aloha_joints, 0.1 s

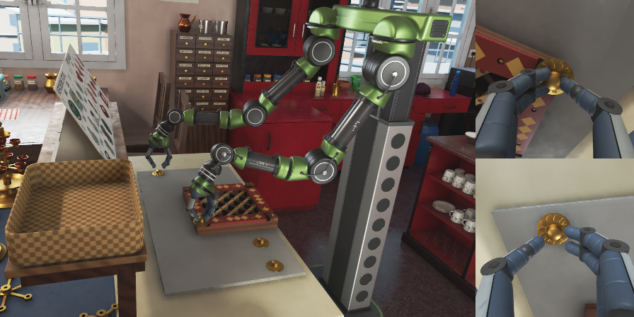R joints 17 34 56 14 -52 158, 714 -394 58, 0 0 -100, -100 1 0, 26, tips 0 -22 145, 12 21 146, -12 21 146. L joints -13 20 82 -20 -67 -148, 643 124 77, 0 0 -100, 96 29 0, 11, tips 0 14 145, 12 -13 146, -12 -14 146. Torso joints 628. Base. Camera 961 1331 808, -31 -87 -37, -95 31 8
[-0.232, 0.348, 1.425, -0.356, -1.166, -2.578, 0.09, 0.000, 0.014, 0.145, 0.012, -0.013, 0.146, -0.012, -0.014, 0.146, 0.298, 0.599, 0.969, 0.241, -0.899, 2.764, 0.20, 0.000, -0.022, 0.145, 0.012, 0.021, 0.146, -0.012, 0.021, 0.146, 0.628, 0.000, 0.000, 0.000]

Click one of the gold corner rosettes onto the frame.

[-0.231, 0.349, 1.387, -0.360, -1.133, -2.566, 0.00, 0.000, -0.009, 0.133, 0.012, 0.007, 0.137, -0.012, 0.007, 0.137, 0.297, 0.605, 0.957, 0.241, -0.894, 2.763, 0.21, 0.000, -0.022, 0.145, 0.012, 0.021, 0.146, -0.012, 0.021, 0.146, 0.628, 0.000, 0.000, 0.000]
